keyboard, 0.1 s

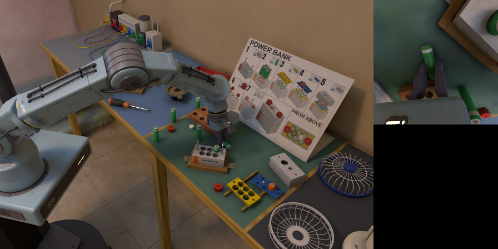R 119 707 778, 15 97 -21, -81 0 -58, 17. Base. Camera 725, 0 63 78, 100 0 0

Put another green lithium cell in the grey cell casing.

> z10
